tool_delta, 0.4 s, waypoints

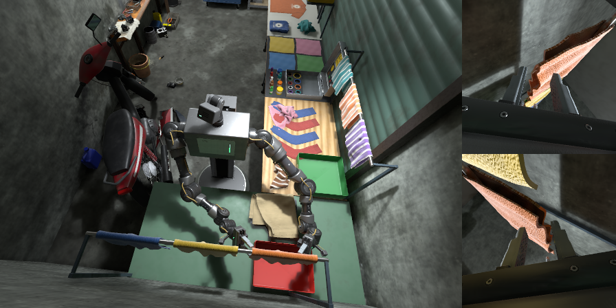R 114 1138 101, 52 -58 -62, -6 70 -71, 36. L 352 1144 73, -62 -58 -52, 7 -71 70, 36. Base. Camera 2278, 2 88 48, 100 -2 0

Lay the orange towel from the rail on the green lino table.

R514476535500500500500 L514524535501500500500 B500500500
